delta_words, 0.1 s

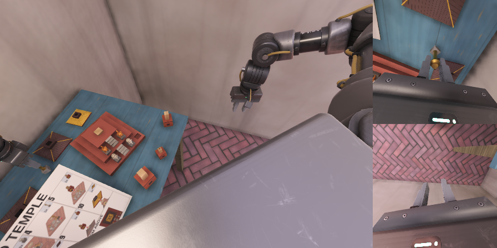R 238 592 448, 0 100 0, -100 0 -1, 31. L -581 610 199, 0 100 1, -96 0 28, 21. Base. Camera 716, 0 85 53, 100 0 0

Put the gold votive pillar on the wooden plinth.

R right 1 down 1 away 1 tipaway 0 L right 53 up 23 away 25 tipnear 1 ccw 2 close 10 B500500500
